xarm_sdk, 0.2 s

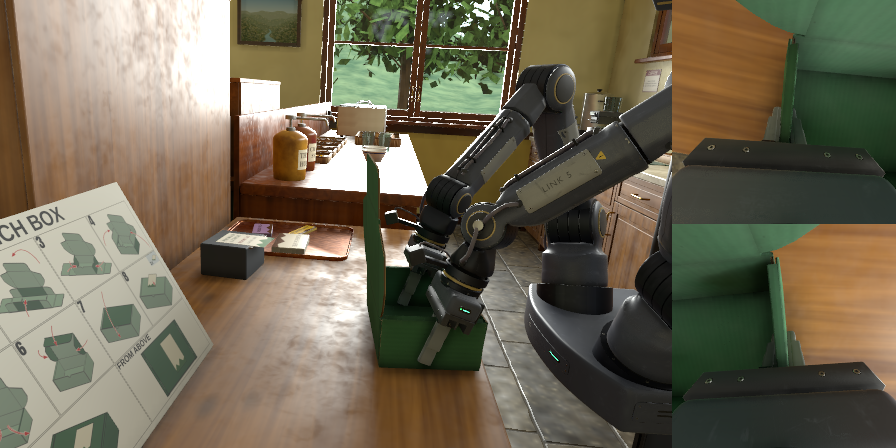R 471 0 20, 31 2 -95, 4 -100 0, 9. L 461 235 26, 33 2 -94, 5 -100 0, 8. Base. Camera 604 945 419, 1 -97 -26, -100 -3 5
right.set_servo_cartesian([470.9, -0.5, 20.0, -179.7, -18.1, 2.4])
right.set_gripper_position(69)
left.set_servo_cartesian([461.4, 234.6, 26.2, -179.9, -19.4, 2.7])
left.set_gripper_position(65)
base.move(0.0, 0.0, 0.0)

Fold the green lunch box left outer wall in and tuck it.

right.set_servo_cartesian([471.5, -3.1, 18.9, -179.8, -19.9, 2.4])
right.set_gripper_position(200)
left.set_servo_cartesian([460.9, 233.4, 13.0, -180.4, -19.6, 2.9])
left.set_gripper_position(67)
base.move(0.1, 0.0, 0.0)
